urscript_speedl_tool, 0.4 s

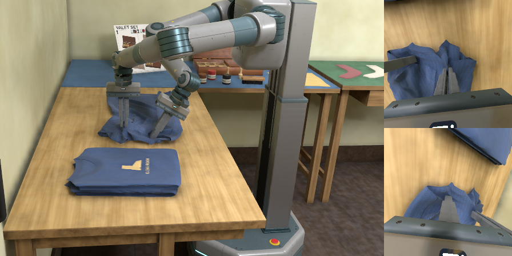R -116 692 1637, -50 86 -7, -86 -50 -13, 0. L -239 661 1676, 0 100 0, -99 0 -11, 5. Base. Camera 710, 2 37 93, 100 -5 0

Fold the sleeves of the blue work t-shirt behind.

speedl(in_tool([0.000, 0.000, 0.000, 0.00, 0.00, 0.00]), a=5) # right
rq_move(255) # right
speedl(in_tool([-0.003, 0.033, -0.015, -0.01, 0.00, 0.00]), a=5) # left
rq_move(241) # left
set_base([0.000, 0.000, 0.000])
